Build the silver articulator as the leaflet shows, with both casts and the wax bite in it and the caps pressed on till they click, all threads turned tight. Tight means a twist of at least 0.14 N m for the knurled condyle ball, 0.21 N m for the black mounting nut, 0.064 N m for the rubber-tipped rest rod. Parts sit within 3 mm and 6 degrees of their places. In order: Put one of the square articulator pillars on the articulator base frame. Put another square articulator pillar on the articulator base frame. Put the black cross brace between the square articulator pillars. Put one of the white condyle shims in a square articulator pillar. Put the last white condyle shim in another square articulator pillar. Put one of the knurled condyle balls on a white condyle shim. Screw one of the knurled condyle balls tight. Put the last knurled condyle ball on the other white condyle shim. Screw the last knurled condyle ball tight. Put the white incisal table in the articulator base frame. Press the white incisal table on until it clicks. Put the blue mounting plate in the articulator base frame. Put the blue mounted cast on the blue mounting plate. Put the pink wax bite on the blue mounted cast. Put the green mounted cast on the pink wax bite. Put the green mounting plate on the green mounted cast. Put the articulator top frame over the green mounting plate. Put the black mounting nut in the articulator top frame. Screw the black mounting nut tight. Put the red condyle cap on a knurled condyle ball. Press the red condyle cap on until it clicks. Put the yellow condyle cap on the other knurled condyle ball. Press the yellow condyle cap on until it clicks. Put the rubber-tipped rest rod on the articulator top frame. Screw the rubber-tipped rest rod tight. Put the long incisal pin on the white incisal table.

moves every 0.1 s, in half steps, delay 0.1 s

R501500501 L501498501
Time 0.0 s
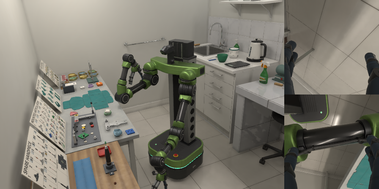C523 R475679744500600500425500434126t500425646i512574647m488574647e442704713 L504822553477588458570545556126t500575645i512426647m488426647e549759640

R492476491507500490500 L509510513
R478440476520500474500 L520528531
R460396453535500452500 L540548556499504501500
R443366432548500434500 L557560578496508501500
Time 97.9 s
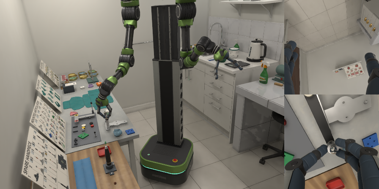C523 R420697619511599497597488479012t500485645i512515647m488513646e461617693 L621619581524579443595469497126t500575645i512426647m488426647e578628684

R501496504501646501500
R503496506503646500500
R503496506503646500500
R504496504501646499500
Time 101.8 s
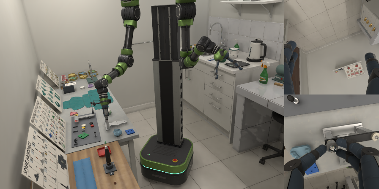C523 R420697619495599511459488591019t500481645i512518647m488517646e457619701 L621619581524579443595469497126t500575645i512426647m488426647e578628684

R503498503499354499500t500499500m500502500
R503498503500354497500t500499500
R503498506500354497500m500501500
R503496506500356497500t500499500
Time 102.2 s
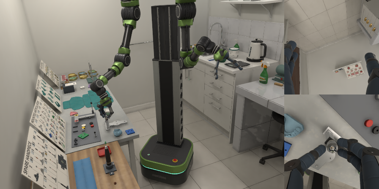C523 R420697619489599503405488529022t500480646i512519647m488519646e452614692 L621619581524579443595469497126t500575645i512426647m488426647e578628684

R501496507501356499500
R500496506501356499500
R500498506501356499500
R500498506501356499500
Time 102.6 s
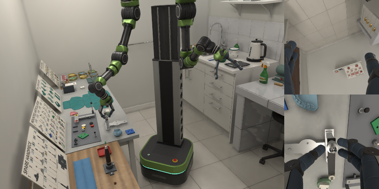C523 R420697619491599494415489448023t500479646i512519647m488519647e449607683 L621619581524579443595469497126t500575645i512426647m488426647e578628684

R500498506503356500500
R498496504501356501500
R498498504501356501500
R498498504501356501500
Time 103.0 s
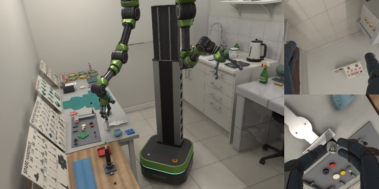C523 R420697619499599489483489402023t500479646i512519647m488519647e452607681 L621619581524579443595469497126t500575645i512426647m488426647e578628684

R497498503501356501500
R497498503501356501500
R499498501500356503500
R499498501500354503500
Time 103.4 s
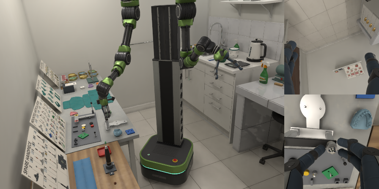C523 R420697619508599492562489422023t500479646i512519647m488519647e458613687 L621619581524579443595469497126t500575645i512426647m488426647e578628684

R500498500499354501500
R499498499499356501500
R499498499499356501500
R499500499499356501500
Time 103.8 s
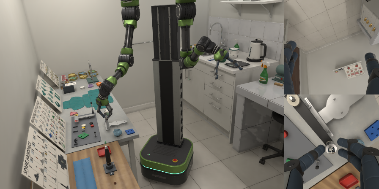C523 R420697619512599500599488495023t500479646i512519647m488519647e462619697 L621619581524579443595469497126t500575645i512426647m488426647e578628684

R500500500497360500500
R500502500496366501500
R499500499496398501500
R499500499496440501500
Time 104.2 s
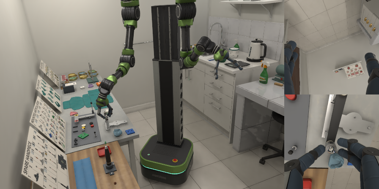C523 R420697618508599509572488568023t500479646i512519647m488519647e463621703 L621619581524579443595469497126t500575645i512426647m488426647e578628684

hold
hold
hold
hold
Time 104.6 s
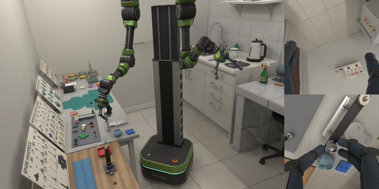C523 R420697618506599509559489580023t500479646i512519647m488519647e463622704 L621619581524579443595469497126t500575645i512426647m488426647e578628684

R499498501500504500500t500505500i500494500m500495500
R499498501499512501500
R499500501500546500500t500505500m500495500
R498500504500584500500t500505500i500494500m500495500
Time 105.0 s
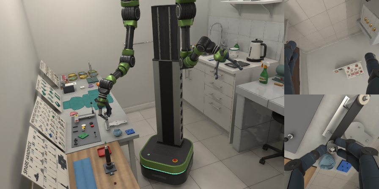C523 R419697618507599508566489575015t500483646i512515647m488516647e463622704 L621619581524579443595469497126t500575645i512426647m488426647e578628684

R498500504500616500500t500501500i500499500m500499500
R500500506500634500500t500505498i500496498m500497499
R498500504499642501500t500510495i500492496m500494497
R498500504500646503500t500514494i500489495m500491496
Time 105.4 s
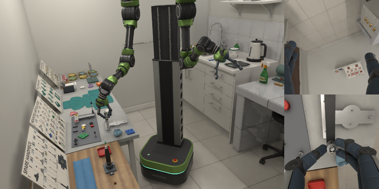C523 R420697619512599501599488513013t500484645i512514647m488514647e462619698 L621619581524579443595469497126t500575645i512426647m488426647e578628684

R498498504501646501500m500491496
R501498504501648501500
R501498504501648499500
R503498506501648499500
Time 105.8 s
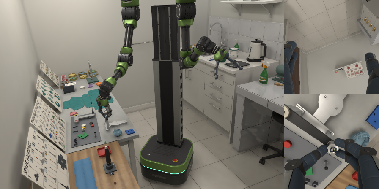C523 R419698619508599492574489433011t500485645i512514646m488513646e459613688 L621619581524579443595469497126t500575645i512426647m488426647e578628684

R503498506501646499500
R504498504501646499500
R504496504501646499500
R504496502502646496500
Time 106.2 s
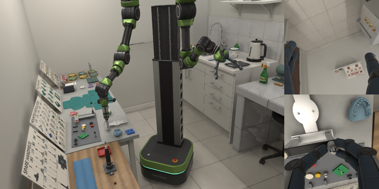C523 R420698619499599488498488401011t500485645i512514646m488513646e453607681 L621619581524579443595469497126t500575645i512426647m488426647e578628684

R504498502500646497500
R504498502500648497500
R504498502500648497500
R503498500500648497500
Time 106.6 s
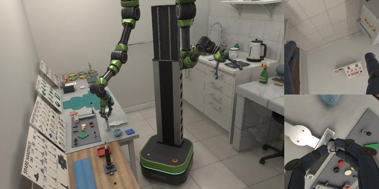C523 R420698619491599493423488437011t500485645i512514646m488513646e449607682 L621619581524579443595469497126t500575645i512426647m488426647e578628684

R501498499497646497500
R501498499497646497500
R501498499497642497500
R501498499499634499500
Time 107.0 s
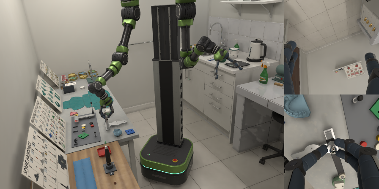C523 R420698618489599502402489516011t500485645i512514646m488513646e451613691 L621619581524579443595469497126t500575645i512426647m488426647e578628684

R501496499499598499500
R501496501497556500500
R501498501497522500500
hold
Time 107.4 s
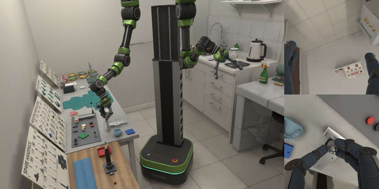C523 R420697618491599506418490556011t500485645i512514646m488513646e454616696 L621619581524579443595469497126t500575645i512426647m488426647e578628684

hold
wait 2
R500498503499498499500t500510497i500491497m500493498
R500496503497490494500t500504499i500496499m500497499
R498496504496458493500t500499500i500501500m500501500
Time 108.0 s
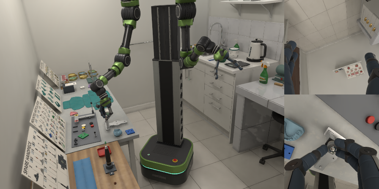C523 R420697618492600505417491555012t500484645i512514647m488514646e453616696 L621619581524579443595469497126t500575645i512426647m488426647e578628684

R498494504496420490500t500498500i500502500m500502500
R498496504498392489500t500497500i500503500m500503500
R500496503498380489500i500503500m500503500
R500498503499380490500
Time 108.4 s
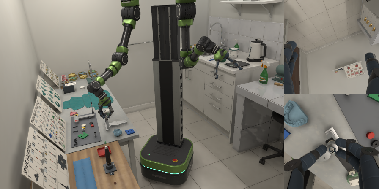C523 R420697618496600500400496505018t500481646i512517647m488516646e447610688 L621619581524579443595469497126t500575645i512426647m488426647e578628684

R501498504502386493500t500499499
R503496506502414496500i500502500m500501500
R504496504503450497500
hold
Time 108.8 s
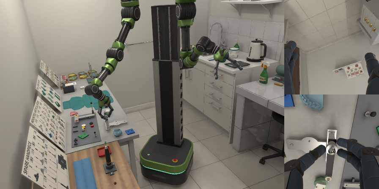C523 R420698619500600499412500453021t500480645i512519647m488518646e442598675 L621619581524579443595469497126t500575645i512426647m488426647e578628684

Rt500500501m500501500
Rt500499501
R501496504m500502501
Rm500501500
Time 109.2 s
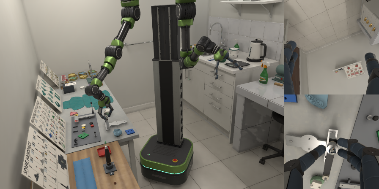C523 R420698618500600500413500451022t500480645i512519647m488519646e441595673 L621619581524579443595469497126t500575645i512426647m488426647e578628684

hold
hold
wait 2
R503496506
hold
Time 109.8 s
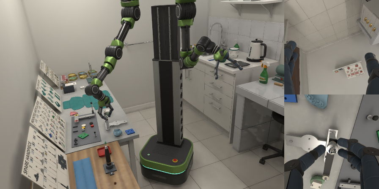C523 R420697618500600500413500451023t500480646i512519647m488519646e442596673 L621619581524579443595469497126t500575645i512426647m488426647e578628684

hold
hold
hold
Rt500505500i500494500m500496500
hold
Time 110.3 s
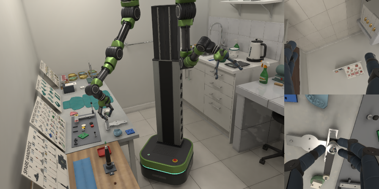C523 R420697619500600500413500451022t500480646i512519647m488519646e442597674 L621619581524579443595469497126t500575645i512426647m488426647e578628684

Rt500505500i500494500m500496500
Rt500505500i500494499m500496500
Rt500507498i500494498m500496499
Rt500517492i500486494m500488495
Rt500526485i500479490m500480491
Rt500526485i500478489m500479490
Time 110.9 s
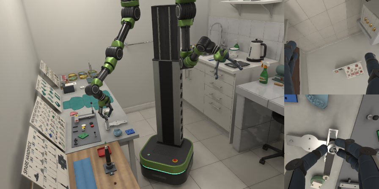C523 R420697619500600500413500451011t500486645i512514647m488515646e442597674 L621619581524579443595469497126t500575645i512426647m488426647e578628684

R501498504i500477489m500479491
R501500504500504500500t500524487
R501504504500518500500i500476489
R500504503500556500500
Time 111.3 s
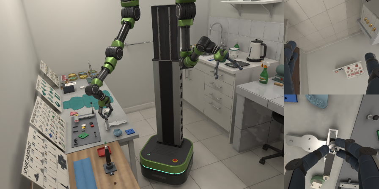C523 R420698619500600500412500452010t500487644i512514647m488515646e442596674 L621619581524579443595469497126t500575645i512426647m488426647e578628684

R503504503500588500500
R503502506499592499500
R503502506499582499500
R501502504499570499500
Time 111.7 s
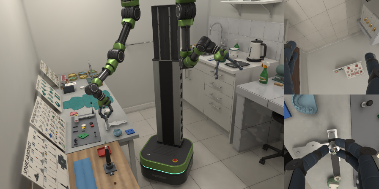C523 R420698618500600500400500494010t500487644i512514647m488515646e445607685 L621619581524579443595469497126t500575645i512426647m488426647e578628684

R503502503499564499500
R503502503500562500500
R503502503500562500500
R501502504500562500500
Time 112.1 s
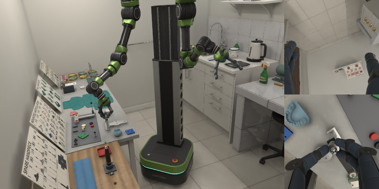C523 R420698618500600500405500531010t500487644i512514647m488515646e449613693 L621619581524579443595469497126t500575645i512426647m488426647e578628684

R501502504499562499500
R501502504499562499500t500523488i500476488m500479490
R501502504499564499500
R501502504500564500500
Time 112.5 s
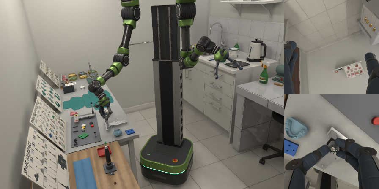C523 R420698618500600500422500562010t500487644i512514647m488514646e453617699 L621619581524579443595469497126t500575645i512426647m488426647e578628684

R501502504500562500500
R501502504500562500500
R501502504500560500500
R501502504500548500500
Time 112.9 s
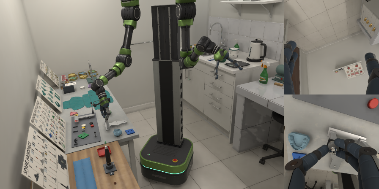C523 R420698618500600500449500586010t500487644i512513646m488514645e457620704 L621619581524579443595469497126t500575645i512426647m488426647e578628684

R501502504499534501500
R501502504499526501500
R500502506500522500500
R500502506500522500500
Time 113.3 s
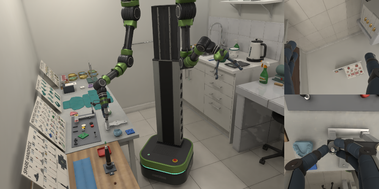C523 R420698618500600500468500595010t500487644i512512646m488515646e459622706 L621619581524579443595469497126t500575645i512426647m488426647e578628684

R500502506500524500500i500479490
R501502504500536500500
R501502504500546500500
R501502504500542500500
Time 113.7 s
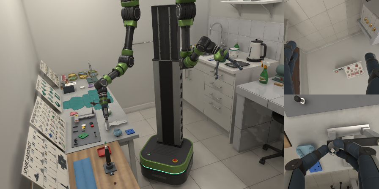C523 R420698618500600500484500599010t500487644i512512646m488515646e461623708 L621619581524579443595469497126t500575645i512426647m488426647e578628684

R501502504500534500500
R501500504500526500500
R501500504500524500500
R501500504500522500500
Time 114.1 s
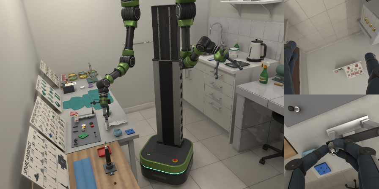C523 R420698618500600500503500600009t500487644i512511646m488515646e462623709 L621619581524579443595469497126t500575645i512426647m488426647e578628684

R500500503500520500500
R500500503500520500500
R500500503500518500500
R501500504500518500500
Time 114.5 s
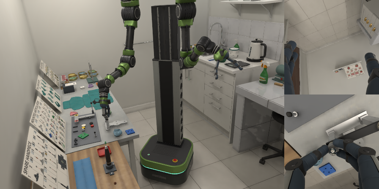C523 R420698618500600500515500599009t500487644i512511646m488515646e463624710 L621619581524579443595469497126t500575645i512426647m488426647e578628684

R500500503500516500500i500481491m500478490
R500500503500516500500
R500498503500496500500
hold
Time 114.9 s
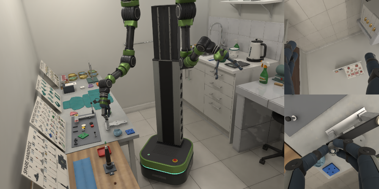C523 R420698618500600500524500597009t500487644i512511646m488515646e464624710 L621619581524579443595469497126t500575645i512426647m488426647e578628684

hold
hold
hold
R500498503500496500500t500515493i500488495m500486494
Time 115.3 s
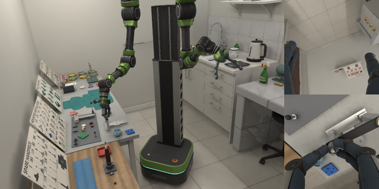C523 R420698618500600500519500598009t500487644i512511646m488515646e464624710 L621619581524579443595469497126t500575645i512426647m488426647e578628684

R501496501500490500500t500503499i500498499m500497499
R501496501500486500500t500499500i500501500m500501500
R500496500500484500500t500498500i500502500m500502500
R499498501500486500500t500497500i500503500m500503500
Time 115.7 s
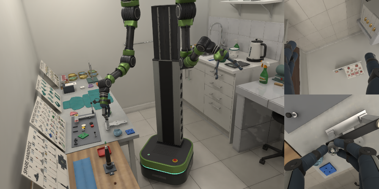C523 R420698618500600500512500599014t500484645i512513646m488517646e463623710 L621619581524579443595469497126t500575645i512426647m488426647e578628684

R499498501500484500500t500496500i500506500m500504500
R500496503500474500500t500494500i500508500m500505500
R501496501500458500500t500496500
R501496501500436500500t500497501i500503500m500501500
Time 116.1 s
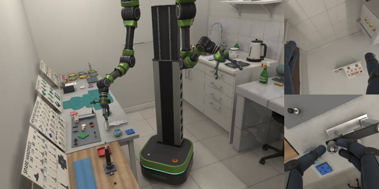C523 R420697618500600500498500600025t500479644i512520646m488522646e462623709 L621619581524579443595469497126t500575645i512426647m488426647e578628684

R501498501500416500500t500499501
R500498500499406499500
R501500501499406499500
R500500500497432500500
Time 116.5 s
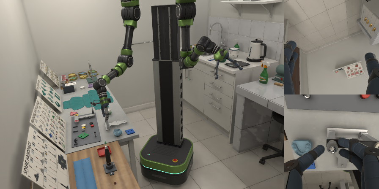C523 R420697618500600501449499586027t500478645i512521646m488522646e457620704 L621619581524579443595469497126t500575645i512426647m488426647e578628684

R500498500
hold
hold
hold
